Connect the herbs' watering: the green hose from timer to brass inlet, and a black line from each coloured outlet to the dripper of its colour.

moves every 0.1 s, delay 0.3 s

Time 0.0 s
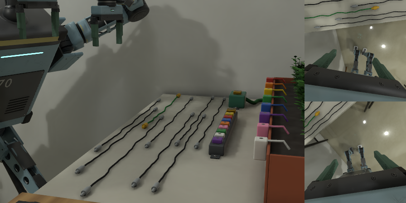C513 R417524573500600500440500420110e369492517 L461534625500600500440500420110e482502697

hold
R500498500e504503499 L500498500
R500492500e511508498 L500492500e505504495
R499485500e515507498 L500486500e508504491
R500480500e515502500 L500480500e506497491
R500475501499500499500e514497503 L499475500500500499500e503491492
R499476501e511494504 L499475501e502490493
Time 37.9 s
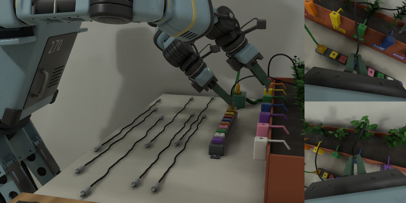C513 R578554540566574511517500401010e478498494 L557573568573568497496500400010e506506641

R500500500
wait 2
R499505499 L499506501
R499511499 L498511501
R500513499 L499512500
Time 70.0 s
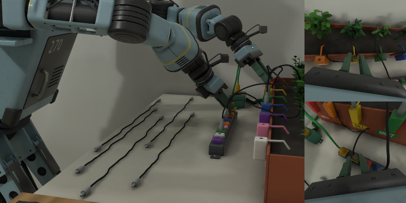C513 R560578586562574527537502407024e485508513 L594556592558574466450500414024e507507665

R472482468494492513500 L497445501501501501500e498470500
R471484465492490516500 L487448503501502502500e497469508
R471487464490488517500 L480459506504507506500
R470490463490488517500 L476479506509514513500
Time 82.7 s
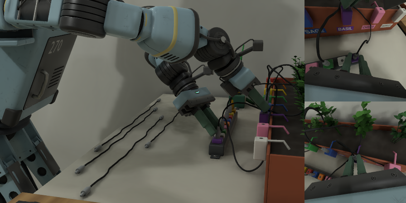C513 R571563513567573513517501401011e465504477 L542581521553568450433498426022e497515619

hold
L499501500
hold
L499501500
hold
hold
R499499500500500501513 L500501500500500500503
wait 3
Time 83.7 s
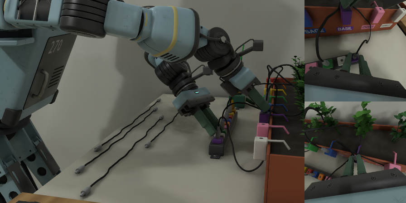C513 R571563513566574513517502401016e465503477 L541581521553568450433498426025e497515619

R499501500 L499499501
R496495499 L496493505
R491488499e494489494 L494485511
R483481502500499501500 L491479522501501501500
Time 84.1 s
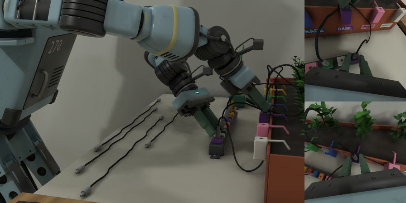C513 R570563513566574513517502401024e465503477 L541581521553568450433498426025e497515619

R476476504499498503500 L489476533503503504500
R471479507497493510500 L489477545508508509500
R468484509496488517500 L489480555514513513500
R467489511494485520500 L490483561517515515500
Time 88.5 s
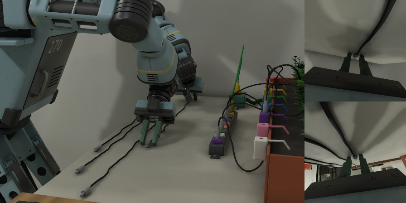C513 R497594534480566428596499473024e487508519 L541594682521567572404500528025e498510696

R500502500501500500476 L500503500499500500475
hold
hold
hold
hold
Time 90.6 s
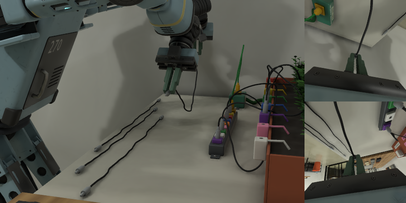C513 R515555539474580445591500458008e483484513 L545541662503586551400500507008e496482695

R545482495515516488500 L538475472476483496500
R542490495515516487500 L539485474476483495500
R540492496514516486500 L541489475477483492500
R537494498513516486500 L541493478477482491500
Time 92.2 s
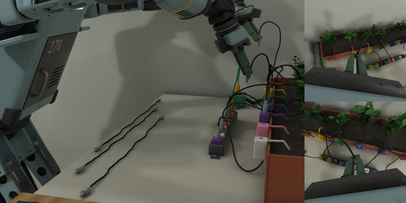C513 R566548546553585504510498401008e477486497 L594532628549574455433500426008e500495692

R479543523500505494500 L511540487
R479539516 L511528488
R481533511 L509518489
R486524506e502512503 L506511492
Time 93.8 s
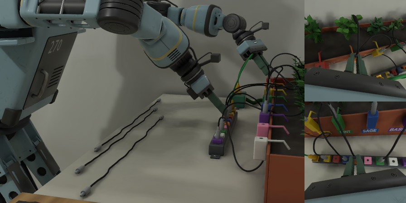C513 R554578559567574497496499400008e482503502 L601559618550574455433500426008e505510678

R500509499 L500509500
hold
hold
R501511500500508502500e504505510 L500512500501493501500
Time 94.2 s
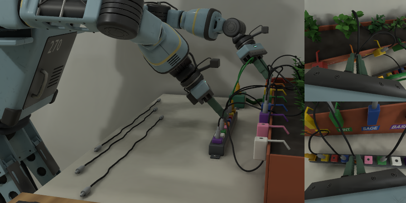C513 R554581559568573497496500400008e482506502 L601562618551573455433500426008e505512677

R501516500500516502500e507510519 L500517500501485501500e501493500
R500518500500518502500e507514522 L500520500501482502500e502491496
R501517500501516502500e505513518 L500522500501485504500e502495492
R501518499501503503500e501508504 L500523500501497504500
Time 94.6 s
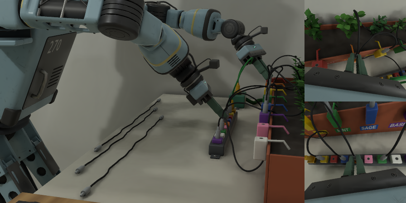C513 R554582560567573489484500401008e483507506 L601562618557572461442501419008e505510678

R501517499501489504500 L500520499502511504500
R501513499501482504500 L501520499502518504500
R500509499501482504500 L501519499502518503500
R500508499500489504500 L501514499503511503500
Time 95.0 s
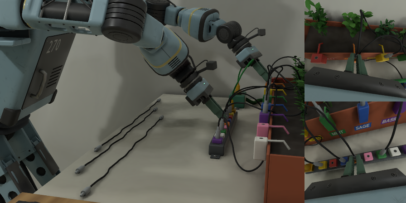C513 R554582560568572485479500402009e484508508 L601563618559572463446500416008e505509678

R500507500 L500508500503504503500
R500503500 L500503500
R500499499 L500499499
R500498499 L500498499
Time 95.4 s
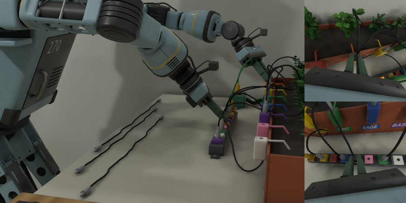C513 R554582560569573497495500400011e482507502 L601563619551573454433500426010e505512678

hold
hold
R500498499499500500513 L500498500500500500514
hold
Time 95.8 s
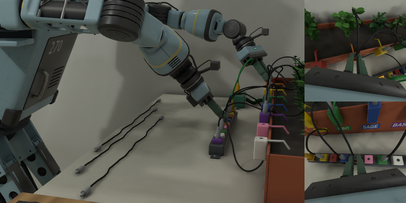C513 R554582560567574497496500400011e482506502 L601563619549575455433500426010e505512678

hold
hold
R497499501 L501498500
R494493500e499491498 L503489499
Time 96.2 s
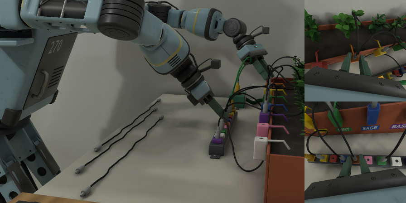C513 R554581559567574497496500400024e482506502 L601562618550574455433500426024e505511677

R489485496 L504475498
R482480492500499501500 L505464498
R476478487500496505500 L506454498e502476493
R471478482500492510500 L504445498e500471494
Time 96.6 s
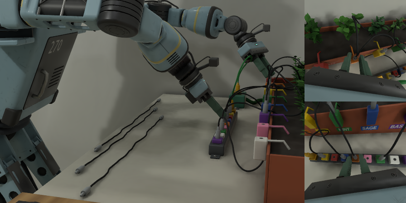C513 R551578559567574497496499400024e481502500 L602556618549574455433500426024e506508676

R467481478500488514500 L496443500501501501500e499470499
R466485476499486517500 L484448503503504503500e496470507
R466488474497485518500 L476462505507508507500
R466489471496484519500 L472479506513513512500
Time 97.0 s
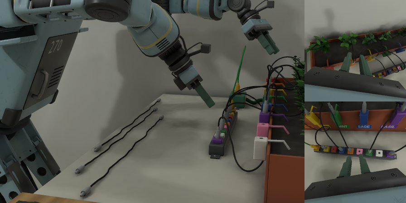C513 R539568551557582504507500400024e473492488 L603533618549575455432500426024e506497674

R465492468496485519500 L468493504518517515500
R465493465495485518500e477491479 L464498502520519515500
R465494464494485517500 L459501503521519514500
R465495464493485516500 L455503503522519513500
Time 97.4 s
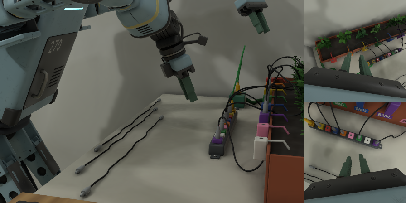C513 R524563539531595509529499404024e462484477 L591522620529588463420501440024e505487670

R465498462492486516500 L450508501523519511500
R466498461491486515500e483496489 L445509498524519509500e496487507
R466500460491486514500e484495491 L443513495524518508500e497487505
R467500460490486514500e485504489 L442516491523517506500e497491500
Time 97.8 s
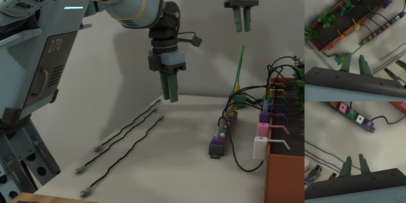C513 R509561523506600503550500413024e453483469 L572523621505599490406501465024e505482667

R468502459489486514500e486511488 L443519488521516504500e499495496
R469504458488485513500e486515488 L446520486520515503500e499494489
R470505458487485512500e486513489 L449523483519514502500e497488479
R470507458486485512500 L450527482518513501500e498490470
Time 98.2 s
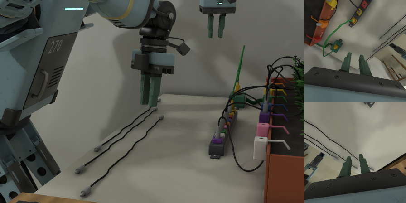C513 R494561505486598488567500426024e446484464 L547529617499597524400501491024e503477668

R471509458485485511500 L453530482517513500500e499497466
R474511460484485510500 L457534483516512499500e497497458
R476512462484485510500 L463540485515511498500e497505454
R479514465484485509500 L469545488513510498500e499517457
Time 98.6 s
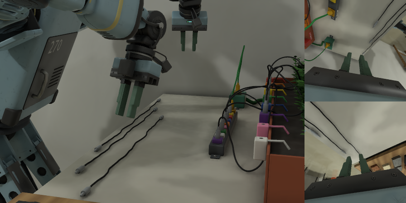C513 R481564487475590464582500443024e439488459 L525540610506587549401500512024e502474656

R480519466484486507500e493520494 L474552491510508498500e501514477
R483521468485487505500e489526492 L481553494506505498500e501532472
R483527473489490504500e489527493 L486555497e504542480
R489529480495495502500e490522495 L493550500501501500500e504540491
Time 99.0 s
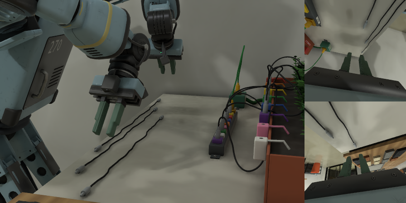C513 R471570471476575438593500463024e436493457 L511560605518575563404501527024e501479637

R493527487e491520496 L497541503
R496520493e496515499 L499528502
R498512497e499509500 L500516502
R500505499e499505500 L500507501
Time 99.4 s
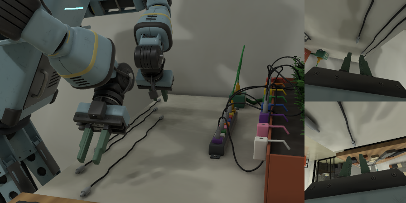C513 R466582461478567429596501472024e431503455 L507581604520573566404500529024e503496631

Re499504500
hold
hold
hold
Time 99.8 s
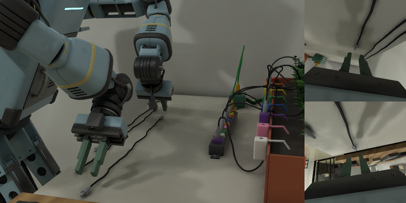C513 R465585461478567429596501471024e431506455 L507586605520573565404500529024e503499631

hold
R500508496 L501508502500499500500
R500516492499500499500 L503515504500498500500
R500517494 L502517503
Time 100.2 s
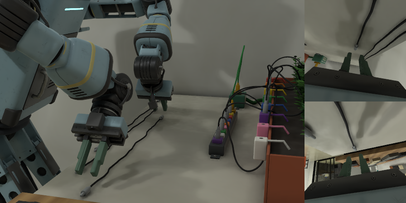C513 R465585461479567429596500472024e431506455 L506586605520573565404500529024e503499631

R500514498 L501514501
R500511500 L500511500
R500508500 L500509500
R500505500
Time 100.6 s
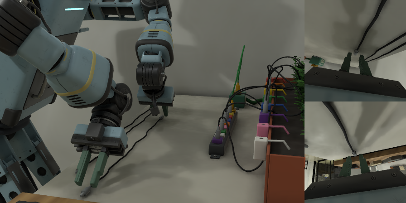C513 R465592458479567428596499472024e432509455 L507592606518573566404500527024e503504631

hold
hold
R500502500501500500476 L499503500500500500476
hold
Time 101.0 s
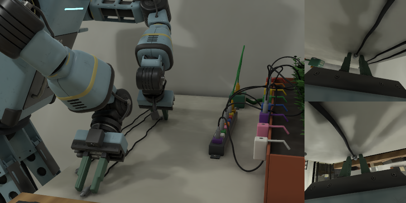C513 R465594458479566428596499472023e433510456 L507594606519573566404500527024e503505630

hold
hold
hold
hold
R502497501 L502498498
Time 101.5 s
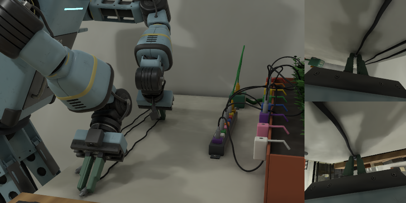C513 R465594458479566428596500471010e433510456 L507594606519573566404500527011e503505630

R503489502 L502490496
R505477504 L501477494
R506465506 L502465491e499477500
R511456507 L506458488499499500500e498471500
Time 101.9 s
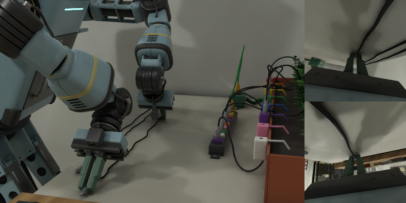C513 R466592459479567429596500472010e432509455 L508592605519573566404500527011e503504630

R518450506501501500500 L512453485498498501500e497469501
R525450504504504499500 L519453483496495502500
R531453503508508498500 L525456481492491502500
R536458501511511496500 L531464481488488502500
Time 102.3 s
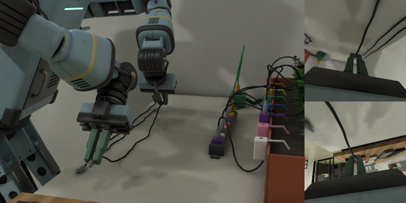C513 R471573462479568429596499471010e430502454 L510574600518574565403500526011e502492630

R542463498514513494500 L537470480485485501500
R547469496516514492500 L542476479482483500500
R551474494516515490500 L547481477481482499500e499503498
R552480493515516489500 L548486478481482498500e498506490
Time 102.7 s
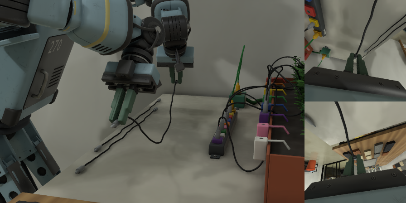C513 R486554462473580446590500456010e434495456 L523558592504585553400500508011e502487634

R550485493514515489500 L547490479482482497500
R547488494514515488500 L544493480482482496500
R542491495513515487500 L539496481482483494500
R539493497512515487500e516499512 L536497481483483492500
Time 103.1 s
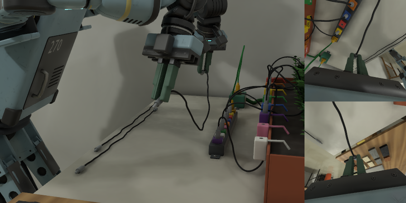C513 R508545459477593472577500436010e445492462 L544550582494596527402500480011e502490630

R538495499511516485500e515499510 L533498481483481491500
R539495501511517483500 L531499480483480490500
R537497505511518482500 L528500479483479488500
R534497509510518482500 L523500479483479486500
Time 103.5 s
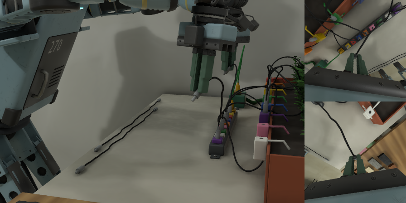C513 R526541458493600495560500420010e453492467 L560548574500600500411500454011e499495623

R532497514508518481500 L517501479484479485500e511489534
R531496518507518480500 L510503478485479484500e507487527
R527497520506517480500 L503505478487481484500e504487517
R524498522505516481500 L498506479489482484500
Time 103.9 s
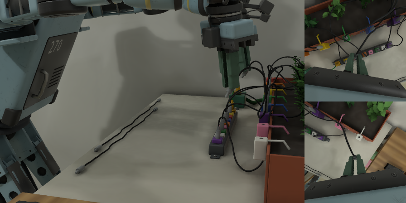C513 R542539462522597508536500407010e454494467 L570548565523595478431501428011e503493632

R522499524503515482500 L494508481491482484500
R520501524502514483500e493502495 L489511483492483485500e497497492
R518504524501513484500 L486514484493485486500e499510491
R517513527501510488500 L478524485495488489500e498515488
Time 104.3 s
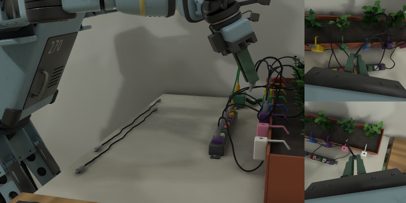C513 R554538472551586505512499401010e449497464 L570551556552581474454501411011e503487635

R515526528501506493500 L469534487497492492500e497516484
R510531521500503496500 L468538492498496496500e498516487
R505532512 L473536498e499514493
R502525506 L480527502
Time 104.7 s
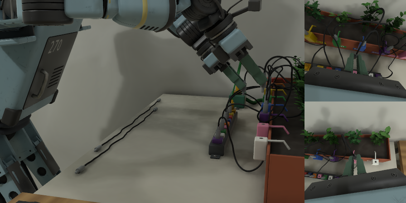C513 R561544483566575498497500400010e451499464 L560561550569569479470500404011e502493630

R501517502 L487518503e502514501
R500510500 L494510502e502512503
R500504500 L498504501e502509503
Le501504502
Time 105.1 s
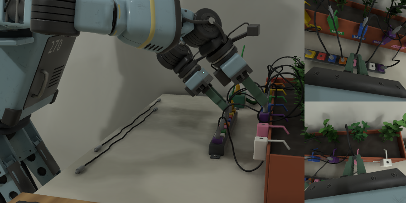C513 R563555487567574497496500400011e453504466 L551573549570568479472500404011e502499628

hold
hold
hold
hold
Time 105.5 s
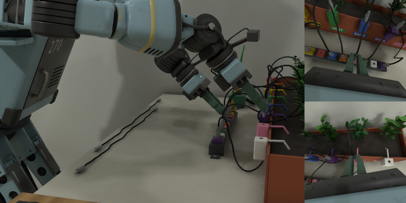C513 R563556487567574497496499400011e453504466 L550574550570568479472500404011e503501629

R499505500 L499506499
R499510500 L499511498
R500512499 L499512498
R500510499 L500510499
R500511500 L501511500
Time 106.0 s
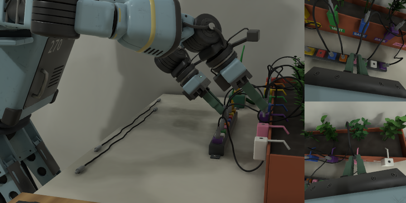C513 R562557487567574497496499400011e453505466 L550576549570568479472500404011e502503629

R501511500 L501510500
R501509500 L501508500500500500500
hold
hold
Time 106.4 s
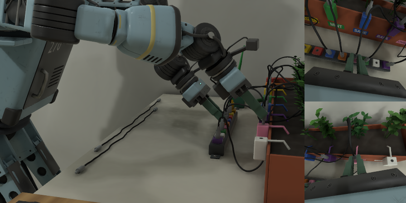C513 R562561487567574497496499400011e453507466 L550580549570568479472500404011e502506628

hold
R500512500501508501500 L501511499501508501500
R500517500501515502500 L501516500501515501500
R501521500500518503500 L501519500500518502500e506503516
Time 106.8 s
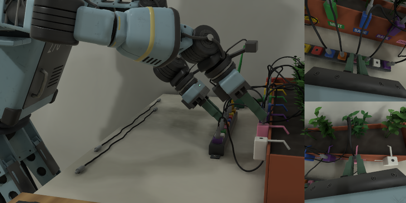C513 R562562487568574497496499400011e453507466 L550580549571567479472500404011e502506628

R501523500501516503500 L501520500501516503500
R501523499501503503500 L501518500502504503500
R501523499501488504500e498502498 L501517499502490504500
R501520499501482505500 L501513499502483504500
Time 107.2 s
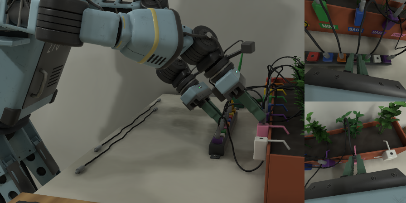C513 R562563487567572480472500404011e457509469 L550582549566565463451500413011e504506634

R501519499501483505500 L500509499501483504500
R500514499501489504500 L500508499501489504500
R500508499 L500507499
R500503499 L500503500
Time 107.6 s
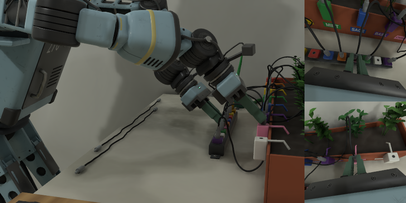C513 R562563487569572494492500400010e454508467 L550582549572566476468500405011e502508629

R500499500 L500499500
R500498500 L500498500
hold
hold
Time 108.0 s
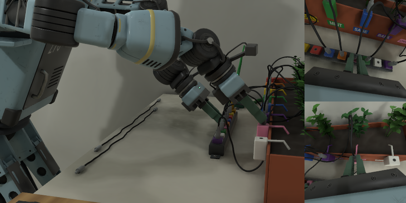C513 R562563487567574497496500400009e453507466 L550582549571568479472500404011e502508628

R500498500500500500515 L499498500500500500513
hold
hold
hold
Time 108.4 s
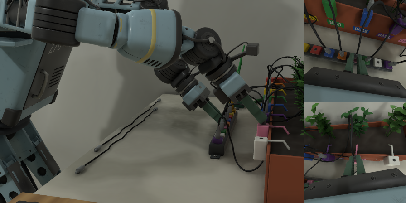C513 R563563487566575497496500400013e453507466 L550582549570569480472500404011e502507628

hold
hold
hold
hold
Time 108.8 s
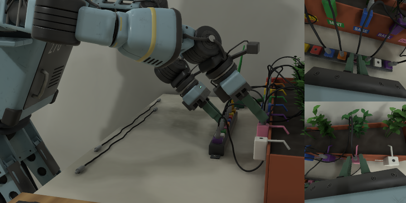C513 R563563487567575497496500400023e453507466 L550581549570568480472500404022e502507628

R498498500 L498498502
R493491500 L493491503e502490503
R485483501 L486483507500501501500e503479509
R476479502500499501500 L479476514501502503500
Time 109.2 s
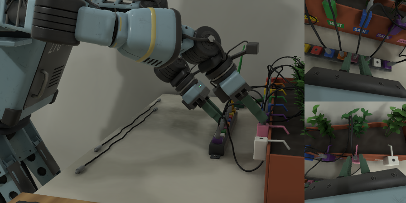C513 R562563487566575497496500400023e453507466 L550581549570568480472500404024e502506629

R469477504500495506500 L476475519503507507500
R461483506499489514500 L473481523506514514500
R458487507499485519500e486484493 L473483525508518519500
R456491507498483520500 L474486526509520520500
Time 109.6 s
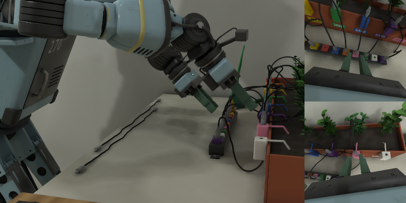C513 R552554488564577499499500400023e445502461 L542571555565572477467501406024e504496636

R455494506496482521500 L474489528511520519500
R453498506495482521500 L474491530512520517500
R452500506494483520500 L474492533513521517500e498488524
R451502505493483520500 L475494536515520516500e498492519
